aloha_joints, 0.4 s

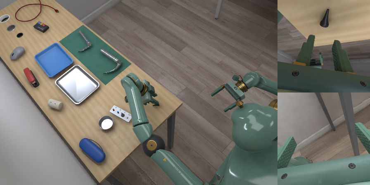R joints -14 49 27 130 -84 71 -76, 412 -250 756, 33 88 -35, 90 -41 -17, 110. L joints 116 1 -76 36 -115 128 46, 652 1 872, -31 -37 -87, 77 -64 0, 34. Torso joints 103. Camera 264 379 1874, 41 -30 -86, -73 -67 -11
[2.023, 0.014, -1.325, 0.634, -2.010, 2.226, 0.800, 0.31, -0.250, 0.847, 0.468, 2.278, -1.470, 1.239, -1.332, 1.00, 0.103]

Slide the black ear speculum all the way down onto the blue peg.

[1.928, 0.057, -1.305, 0.743, -2.017, 2.125, 0.885, 0.29, -0.251, 0.847, 0.469, 2.278, -1.469, 1.240, -1.332, 1.00, 0.103]
